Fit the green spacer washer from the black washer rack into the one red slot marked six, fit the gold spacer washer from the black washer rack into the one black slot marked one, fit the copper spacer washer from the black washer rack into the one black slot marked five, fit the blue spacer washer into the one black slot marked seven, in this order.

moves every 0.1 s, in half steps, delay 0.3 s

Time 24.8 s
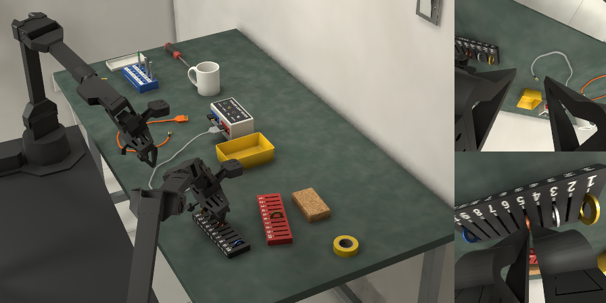C534 R476811635535591522443502582002 L432783658529594517452499588040

R504456511510500500514
hold
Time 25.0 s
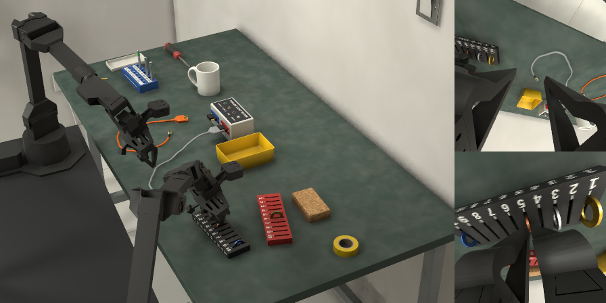C534 R476812634534591524443500582002 L432783658529594517452499588040

R506454512
hold
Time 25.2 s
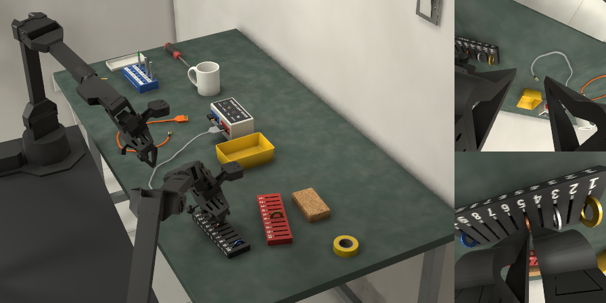C534 R476812634534591524443500582002 L432783658529594517452499588040

R509438514
R512416517511500496500
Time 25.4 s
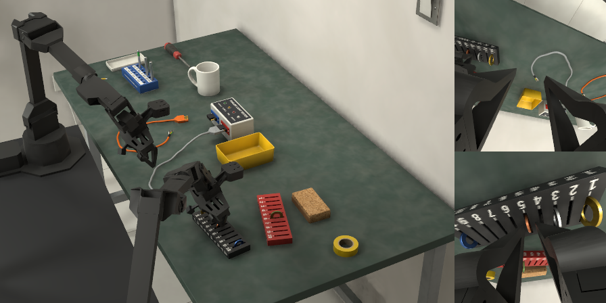C534 R476812634534591524443499582016 L432783658529594517452499588040

R520400507
R531396488512500497500
